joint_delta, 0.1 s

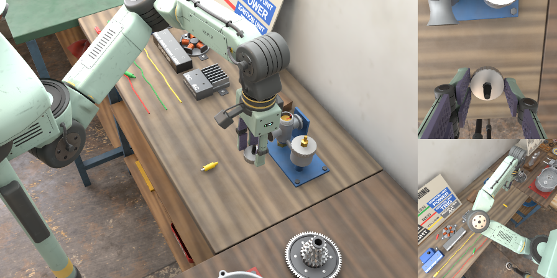R joints -14 115 72 104 -120 -100 -82, 531 -308 971, -1 0 -100, -27 -96 0, 41. Torso joints 559. Base. Camera 93 -710 1710, 40 50 -77, 77 -64 -2

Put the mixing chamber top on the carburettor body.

R489513508433506477323491 B500500500
